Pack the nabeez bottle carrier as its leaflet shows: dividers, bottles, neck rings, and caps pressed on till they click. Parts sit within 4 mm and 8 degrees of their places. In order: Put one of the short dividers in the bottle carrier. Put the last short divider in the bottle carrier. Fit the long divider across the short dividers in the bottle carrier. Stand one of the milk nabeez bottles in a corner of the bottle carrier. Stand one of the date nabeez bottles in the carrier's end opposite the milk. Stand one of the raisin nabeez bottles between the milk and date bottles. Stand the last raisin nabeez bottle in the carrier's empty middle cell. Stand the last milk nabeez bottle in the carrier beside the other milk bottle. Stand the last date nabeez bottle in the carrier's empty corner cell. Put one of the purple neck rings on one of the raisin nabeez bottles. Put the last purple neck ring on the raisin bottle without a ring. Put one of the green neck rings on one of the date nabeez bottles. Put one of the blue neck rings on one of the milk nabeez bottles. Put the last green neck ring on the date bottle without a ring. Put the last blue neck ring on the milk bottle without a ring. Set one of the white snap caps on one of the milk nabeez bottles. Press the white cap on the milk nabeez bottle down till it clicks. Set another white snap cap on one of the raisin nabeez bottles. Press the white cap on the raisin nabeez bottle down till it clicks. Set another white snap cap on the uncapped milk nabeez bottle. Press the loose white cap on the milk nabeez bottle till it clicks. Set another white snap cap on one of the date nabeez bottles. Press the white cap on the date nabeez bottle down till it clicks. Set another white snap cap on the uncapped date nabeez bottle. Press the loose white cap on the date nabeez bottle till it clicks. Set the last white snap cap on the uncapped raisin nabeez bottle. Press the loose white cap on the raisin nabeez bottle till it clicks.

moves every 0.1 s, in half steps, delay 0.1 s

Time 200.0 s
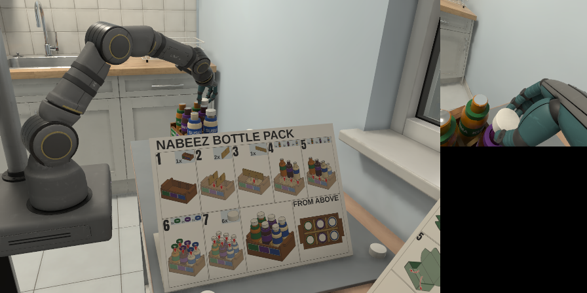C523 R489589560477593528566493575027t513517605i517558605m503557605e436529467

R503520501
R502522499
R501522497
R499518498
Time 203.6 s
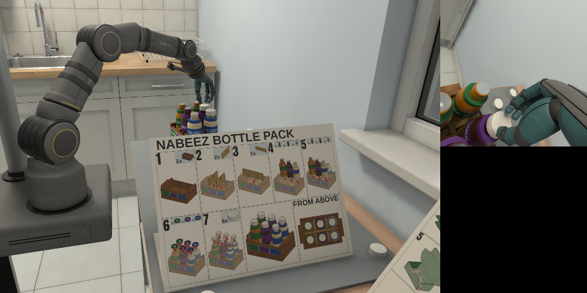C523 R488589560500600500565500576018t513524604i518554606m503555606e427530476

R501504497t500499500i500498499
R501504497t501506498i500495498m500497499
R501504497t500502500i500500499m500500501
R501512497t500505499i500497499m500499500
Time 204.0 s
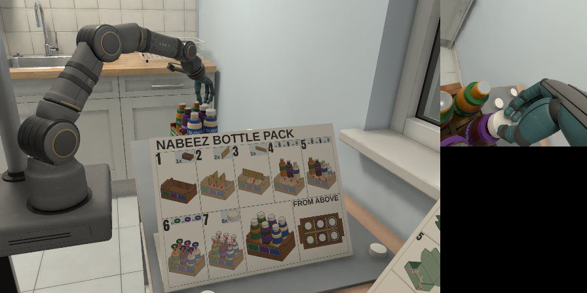C523 R489590560500600500565500576012t513526604i518550605m503552604e427530476

R501522497t501510497i499495498m501498499
R501530497t500499500i500502501m501500500
R501536497t499497501m500501501
R502536499t499494502m500503502
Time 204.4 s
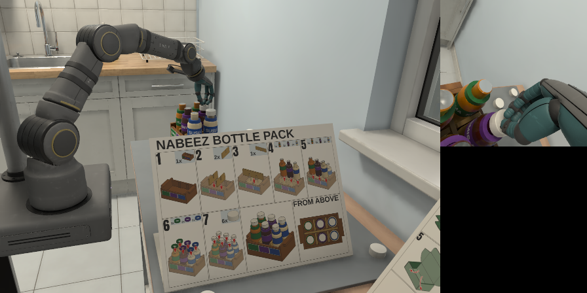C523 R488591560500600501565499576003t514532602i517547603m504550603e427531476

R501532497t499498501i500503501m500502501
R504518499t500502500i500500501m500501501
R504500499t500503500i500499500m500500501
R504482499
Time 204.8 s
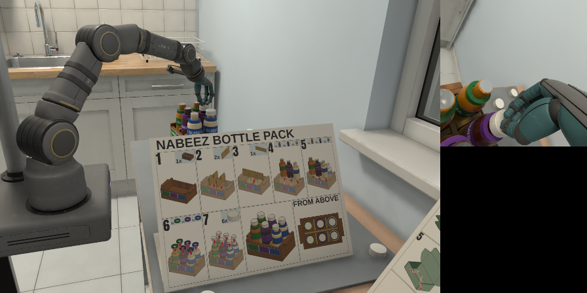C523 R488591560501600501565498576003t514532602i517547603m504550603e428531476

R501466497
R501462497t499500500i500502500
Rt499492502i500506502m500503501
hold
